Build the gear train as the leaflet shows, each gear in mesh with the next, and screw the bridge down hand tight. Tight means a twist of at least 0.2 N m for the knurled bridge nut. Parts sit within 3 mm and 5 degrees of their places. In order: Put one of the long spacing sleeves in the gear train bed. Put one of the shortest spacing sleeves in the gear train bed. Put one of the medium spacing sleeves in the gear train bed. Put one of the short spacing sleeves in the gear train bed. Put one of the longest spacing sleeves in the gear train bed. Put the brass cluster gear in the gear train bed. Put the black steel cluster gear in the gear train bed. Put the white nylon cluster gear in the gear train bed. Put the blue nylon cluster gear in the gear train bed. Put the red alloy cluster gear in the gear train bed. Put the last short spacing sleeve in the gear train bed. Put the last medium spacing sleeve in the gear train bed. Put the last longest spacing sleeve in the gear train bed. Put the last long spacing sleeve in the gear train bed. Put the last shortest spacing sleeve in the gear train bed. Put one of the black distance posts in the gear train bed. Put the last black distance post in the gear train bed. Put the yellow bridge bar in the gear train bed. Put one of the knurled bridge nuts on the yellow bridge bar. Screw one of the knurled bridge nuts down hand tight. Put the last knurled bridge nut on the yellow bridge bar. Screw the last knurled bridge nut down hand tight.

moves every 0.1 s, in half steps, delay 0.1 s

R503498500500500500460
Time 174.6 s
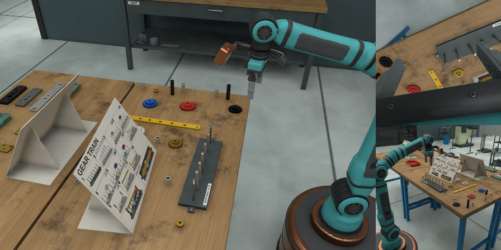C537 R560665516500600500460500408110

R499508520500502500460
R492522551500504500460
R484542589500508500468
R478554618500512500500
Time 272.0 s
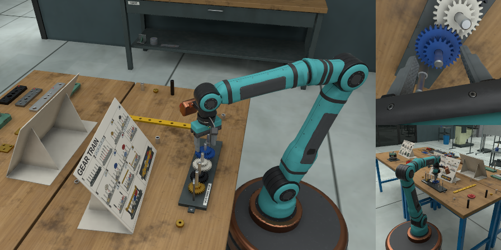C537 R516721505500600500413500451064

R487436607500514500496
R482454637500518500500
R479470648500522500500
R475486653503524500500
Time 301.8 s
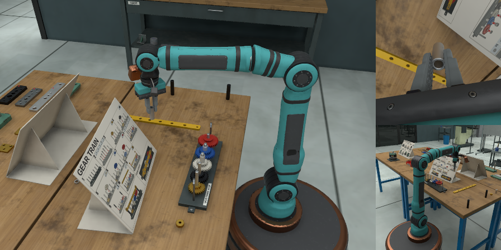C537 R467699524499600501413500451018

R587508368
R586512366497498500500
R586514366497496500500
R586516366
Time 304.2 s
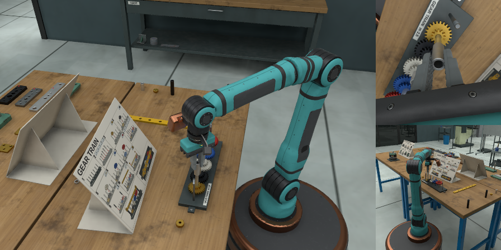C537 R507716465500600500415500447018

R503564500
R503554500
R503540500500500500516
hold
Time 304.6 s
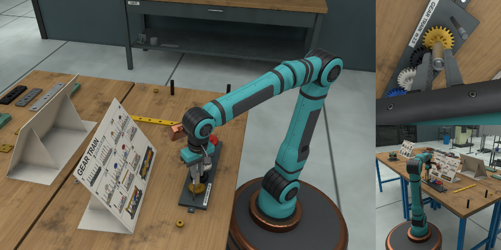C537 R507726465500600500415500447026

R501508501
hold
R501498501
hold
hold
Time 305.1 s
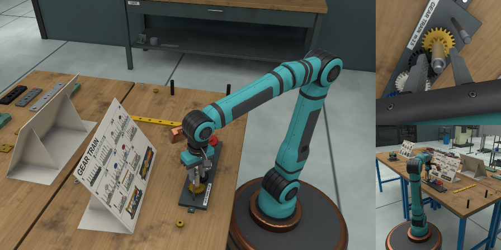C537 R507727465500600500415500447033

hold
R503470500
R501444504
R495416521
R485410546
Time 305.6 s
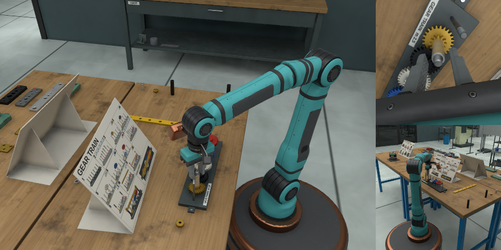C537 R507720466500600500415500447033

R471422584500502500500
R460444616500502500510
R452468640
R447484649
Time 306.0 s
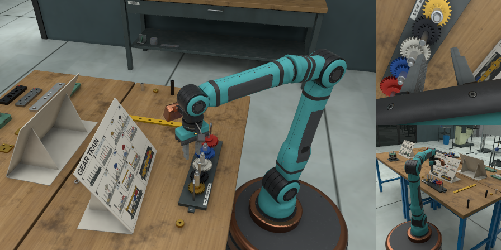C537 R500709483500600499415499448043

R447494652501502501500
R446502654
R446506654
R446510654503502500500
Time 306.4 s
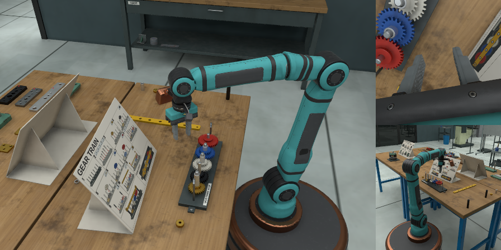C537 R491709508500600498414499448043

R446512651
R446514651503504500500
R446516651
R444518652
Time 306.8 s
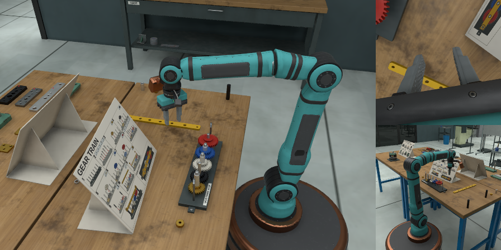C537 R481711534500600498413499450043

R446520651504502502500
R446522651
R447522652503504500500
R446524651
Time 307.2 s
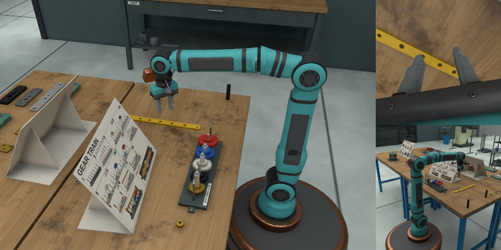C537 R472714559500600499413500451043

R446524651
R446526651501502501500
R446524651
R446524651
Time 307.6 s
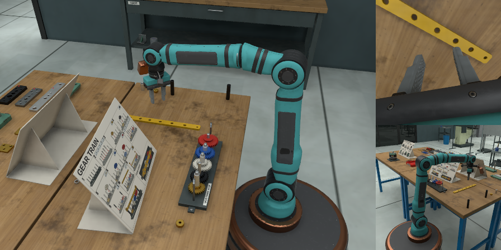C537 R462719585500600499412499452043

R445524649503502500500
R445526649
R445526649503502500500
R445524649
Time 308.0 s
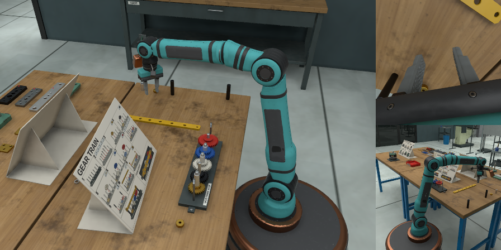C537 R453723610500600499412500453043

R445522649501502501500
R446522648
R449520642501502501500
R452516631
